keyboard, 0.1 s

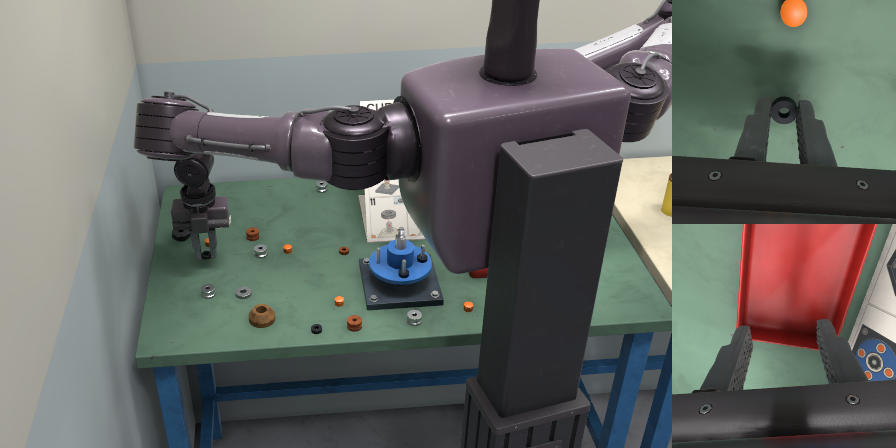R 355 935 1387, 0 100 0, -34 0 94, 51. L -289 1015 1394, 0 100 0, 100 0 7, 20. Base. Camera 1047, -1 56 83, 100 2 0

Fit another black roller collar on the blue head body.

L> d15 r5 s3 e3 x6
